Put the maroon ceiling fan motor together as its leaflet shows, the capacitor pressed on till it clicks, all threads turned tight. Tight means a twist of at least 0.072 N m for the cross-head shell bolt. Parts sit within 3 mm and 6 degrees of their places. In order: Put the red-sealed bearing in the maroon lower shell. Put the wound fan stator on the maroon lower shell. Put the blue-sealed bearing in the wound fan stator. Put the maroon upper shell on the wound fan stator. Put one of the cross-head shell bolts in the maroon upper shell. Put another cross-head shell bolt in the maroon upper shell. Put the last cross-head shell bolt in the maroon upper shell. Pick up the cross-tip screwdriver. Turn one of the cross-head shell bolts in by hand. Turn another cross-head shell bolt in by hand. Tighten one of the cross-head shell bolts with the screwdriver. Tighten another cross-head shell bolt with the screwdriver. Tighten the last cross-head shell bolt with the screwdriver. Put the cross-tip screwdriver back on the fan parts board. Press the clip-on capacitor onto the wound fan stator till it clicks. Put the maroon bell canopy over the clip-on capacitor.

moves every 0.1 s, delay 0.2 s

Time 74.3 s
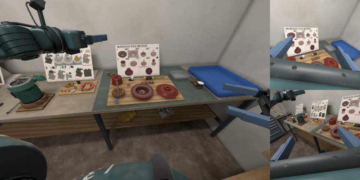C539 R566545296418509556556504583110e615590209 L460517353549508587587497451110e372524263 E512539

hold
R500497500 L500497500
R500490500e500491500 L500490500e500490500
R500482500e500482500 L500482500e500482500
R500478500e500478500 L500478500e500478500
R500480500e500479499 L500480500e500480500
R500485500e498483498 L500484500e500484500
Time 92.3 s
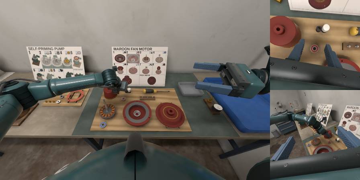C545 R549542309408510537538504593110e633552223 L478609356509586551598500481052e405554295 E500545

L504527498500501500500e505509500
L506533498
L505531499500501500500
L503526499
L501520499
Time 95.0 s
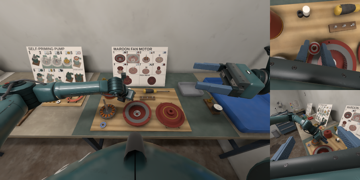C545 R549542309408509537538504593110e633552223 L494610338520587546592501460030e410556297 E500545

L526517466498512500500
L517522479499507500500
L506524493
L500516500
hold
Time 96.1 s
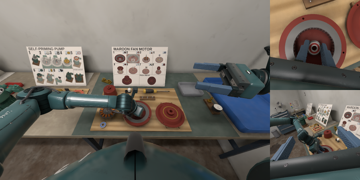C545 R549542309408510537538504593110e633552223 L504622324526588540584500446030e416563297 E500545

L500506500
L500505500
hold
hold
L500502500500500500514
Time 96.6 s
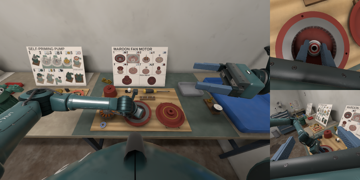C545 R549542309408510537538504593110e633552223 L505624324526587541584500446030e416565297 E500545

hold
hold
hold
hold
hold
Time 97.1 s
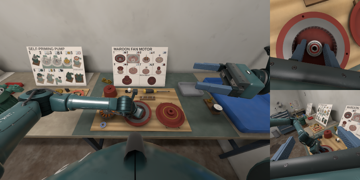C545 R549542309408510537538504593110e633552223 L505625324527588540584500446044e416565297 E500545

hold
L500480500e499486505
L499461500
L491454501500498500500
L483456501500496501500
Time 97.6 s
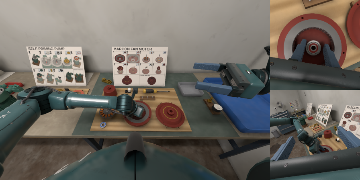C545 R549542309408509537538504593110e633552223 L505617324527587541584500446044e415560298 E500545

L480456501499495501500
L480457501499495500500
L478458501500494500500
L474461502500493500500e483475494
L465473503499491500500
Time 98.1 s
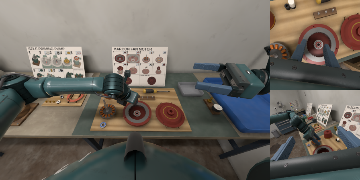C545 R549542309408509537538504593110e633552223 L494593325522588543589500454044e406548297 E500545

L457487503499489501500
L453498503499488501500
L452504503499487500500
L452510503499487500500
L456513503499488501500
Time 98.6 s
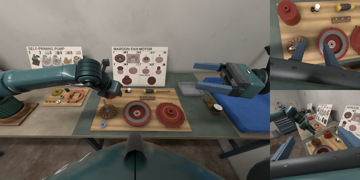C545 R549542309408509537538504593110e633552223 L471586327513588545596500473044e390543286 E500545

L473509502500493501500
L491503501
hold
L500500500
L500502500
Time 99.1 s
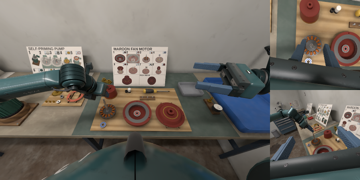C545 R549542309408509537538504593110e633552223 L459589327507589546599500484044e383544279 E500545

L500514501e501503500
L500526502e500507499
L499532501
L500532500500499500500
L500532500
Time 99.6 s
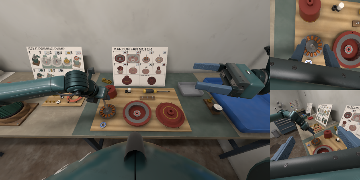C545 R549542309408510537538504593110e633552223 L459599328507589546599501483044e383547278 E500545

L500530500
L499520500
L500508500
hold
hold
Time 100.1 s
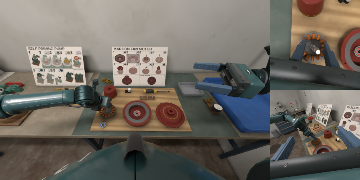C545 R549542309408510537538504593110e633552223 L459611328507589546599501484044e384553278 E500545

L500500499499500500460
L500500500500500500460
L500500500500500500460
L500500500500500500466
hold
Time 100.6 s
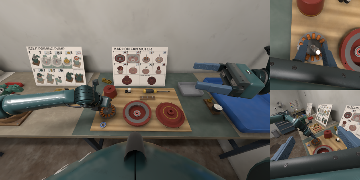C545 R549542309408510537538504593110e633552223 L459611328507589546599500484026e384553278 E500545

hold
hold
L500500500500500500500
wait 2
L500486500
L503471500500501500500
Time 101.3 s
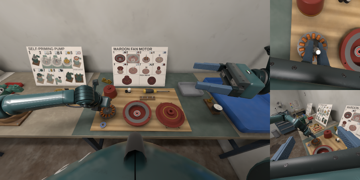C545 R549542309408510537538504593110e633552223 L459611328507589546599500484011e384553278 E500545

L521460500501506500500e507484514
L540458497502511500500e521485526
L552466497502514499500e528491530
L555478497501515499500e533495530
L556491496501516499500e536499528
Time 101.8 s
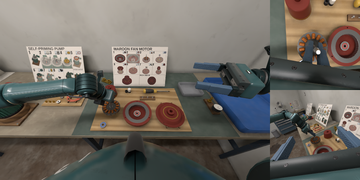C545 R549542309408510537538504593110e633552223 L473596327513589544596501471011e392548287 E500545

L557499496501516499500e541502526
L555510495501516500500e541507522
L549515495501514500500e537510516
L529509497500508499500e522507508
L510500498500503499500e507502502
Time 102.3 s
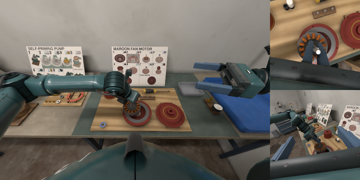C545 R549542309408510537538504593110e633551223 L502599324525589539584500445011e413551300 E500545

Le500499500
hold
L499497500
L499500500
L499504500
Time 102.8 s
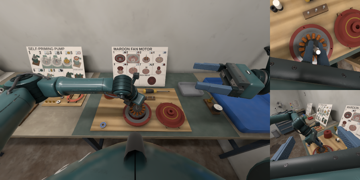C545 R549543309408510537538504593110e633552223 L505600324527589538582500443011e415552300 E500545

L499506500
L500505500
L500506499
L500509498
L499511499
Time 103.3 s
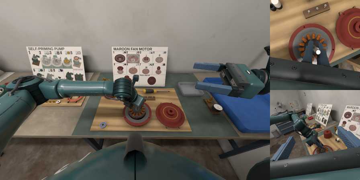C545 R549542309408510537538504593110e633552223 L505605325527589538582500443011e415554300 E500545

L499510499
L499505499
L500499499
hold
hold
L500502500500500500523
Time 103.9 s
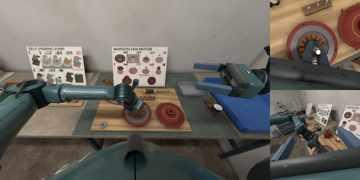C545 R549543309408510537538504593110e633552223 L505610324527589538582500443011e415557299 E500545

hold
hold
hold
hold
hold
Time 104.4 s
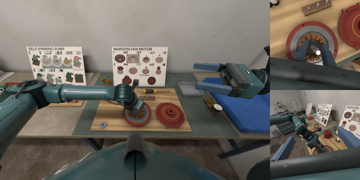C545 R549543309408510537538504593110e633552223 L505610325527589538582500443034e415557299 E500545

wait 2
L495493492
L489485484
L487482481e486489497
L485485482e485489496
L472498485500498501500
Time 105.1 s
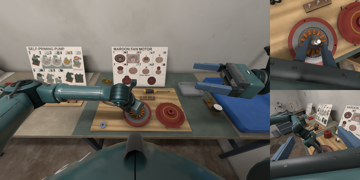C545 R549542309408509537538504593110e633552223 L501605319527588538582500443034e411554298 E500545

L459510488499495500521
L452516489499494500500
L452517489500495500500
L453517489500495500500e460498463
L452516489500494500500e464495460
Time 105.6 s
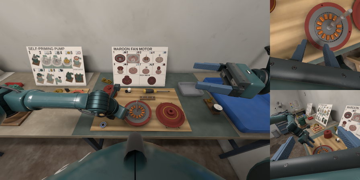C545 R549542309408509537538504593110e633552223 L480609312524589540586500449052e392555285 E500545

L452516489500494501500e466494458
L455516490500494501500e471493459
L473510494
L491503498
hold
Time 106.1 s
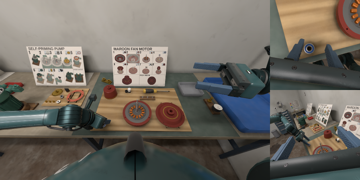C545 R549542309408509537538504593110e633552223 L457617307519589542591500458055e376552265 E500545

hold
L498512500500499500500
L496524501
L497525500
L499519500
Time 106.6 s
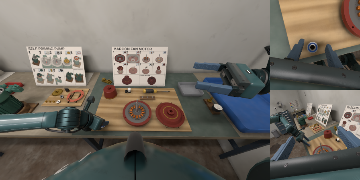C545 R549542309408510537538504593110e633552223 L456622307519589542591500458055e376554264 E500545

L500511500500499500500
L500504500
L500501500
hold
L500500500500500500468
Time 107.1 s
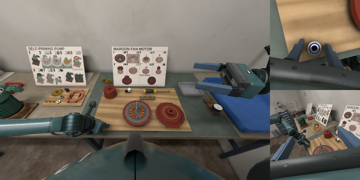C545 R549542309408510537538504593110e633552223 L456627307519589542591500459055e376556264 E500545

hold
hold
hold
hold
hold
hold
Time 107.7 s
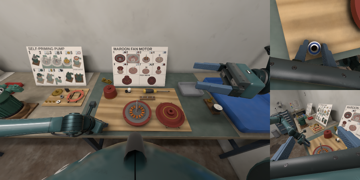C545 R549542309408510537538504593110e633552223 L456627307519589542591500459034e376556264 E500545

hold
L500486500
L502470500
L509458503500501500500e501483509
L517452506500502500500
L521449507499502500500
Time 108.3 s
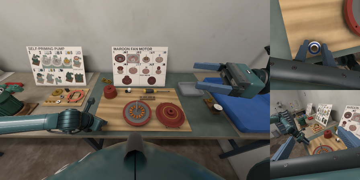C545 R549542309408510537538504593110e633552223 L458616308519588542591500459034e376552265 E500545

L522449507499502500500
L524451508500503500500
L528455510500503500500e523480532
L537468513500503500500e532484538
L545483517501504500500e542491540
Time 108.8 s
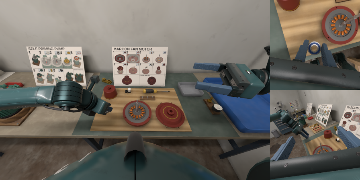C545 R549542309408510537538504593110e633552223 L470589312521589541589500455034e384543280 E500545

L550496519501505500500
L552503519500505500500
L552508519500504500500
L548511518501504499500
L529509511501503499500
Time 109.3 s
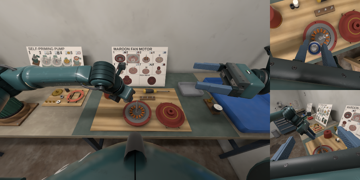C545 R549542309408510537538504592110e633552223 L497587322523589539585500448034e409542299 E500545

L509504504
hold
hold
hold
L500500500
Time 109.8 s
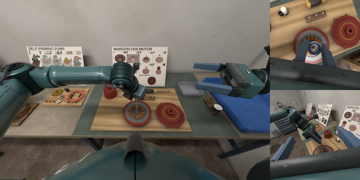C545 R549542309408510537538504593110e633552223 L505589324525589539584500445034e415543302 E500545

L500502500
L500504501
L500506502
L499507501
L499514500
L500526500e500509499
